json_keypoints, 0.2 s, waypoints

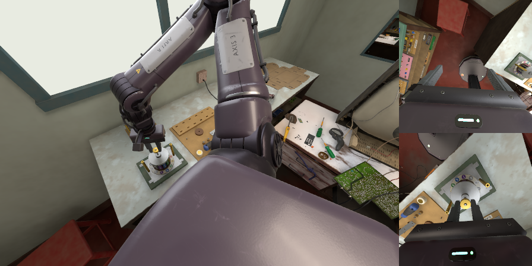R 387 -256 143, 0 0 -100, 82 57 0, 25. L 494 180 336, 0 0 -100, 0 -100 0, 110. Base. Head -63 50. Camera 89 -69 613, 28 -57 -77, -89 -45 0
{"right": {"points": [387.1, -256.6, 263.3, 368.5, -269.0, 143.3, 405.4, -243.6, 143.3]}, "left": {"points": [494.3, 179.6, 455.7, 494.1, 114.6, 335.6, 494.0, 244.6, 335.7]}, "base": [0.0, 0.0, 0.000], "head": [-1.106, 0.880]}

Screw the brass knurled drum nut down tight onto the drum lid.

{"right": {"points": [387.0, -256.6, 249.5, 371.5, -266.8, 129.5, 401.9, -245.9, 129.5]}, "left": {"points": [494.3, 179.6, 455.6, 494.2, 114.7, 335.6, 494.2, 244.7, 335.6]}, "base": [0.0, 0.1, 0.000], "head": [-1.105, 0.879]}
